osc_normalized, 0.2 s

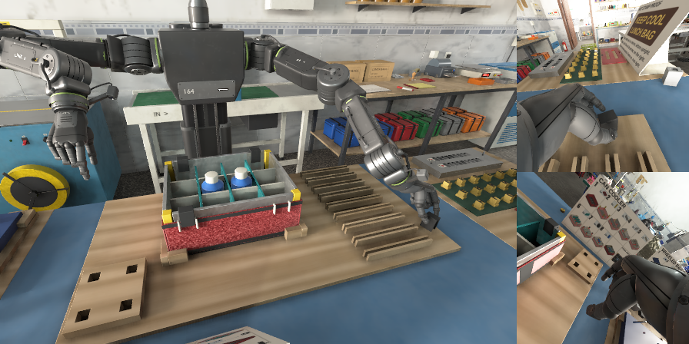R 493 -296 206, 0 0 -100, 100 0 0, 32, tips 13 8 104, 13 70 105, 5 37 62, -8 34 55, -18 33 50. L 684 486 49, 55 16 -82, 27 -96 0, 22, tips 13 -15 104, 13 -64 106, 5 -36 62, -9 -34 56, -18 -33 50. Base. Camera 1034 -86 482, -82 25 -52, 28 96 1

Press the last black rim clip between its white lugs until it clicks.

[0.000, 0.000, 0.000, 0.000, 0.000, 0.000, 0.20, 0.000, 0.000, 0.000, 0.000, 0.000, 0.000, 0.000, 0.000, 0.000, 0.000, 0.000, 0.000, 0.000, 0.000, 0.000, 0.000, 0.000, 0.000, 0.000, 0.000, 0.000, 0.51, -0.001, -0.011, 0.000, 0.000, 0.024, 0.000, 0.000, 0.000, 0.000, 0.000, 0.000, 0.000, 0.000, 0.000, 0.000, 0.000, 0.000, 0.000]
